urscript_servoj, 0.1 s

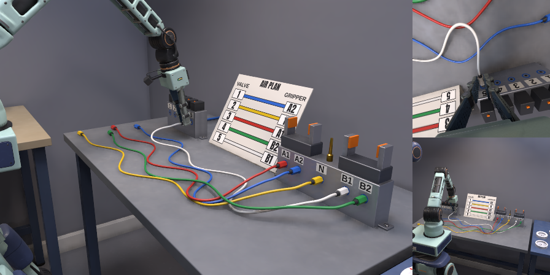R joints -15 45 -1 87 -4 34 17, 645 137 72, 25 0 -97, -1 100 0, 15. Torso joints 393. Base. Camera 19 -992 422, 51 80 -31, 84 -54 0
servoj([-0.2626, 0.7807, -0.0247, 1.5195, -0.0764, 0.5943, 0.2999])
rq_move(227)
set_torso([0.393])
set_base([0.000, 0.000, 0.0000])

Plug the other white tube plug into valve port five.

servoj([-0.2626, 0.7834, -0.0259, 1.5152, -0.0776, 0.5893, 0.3000])
rq_move(255)
set_base([0.000, 0.000, -0.0001])
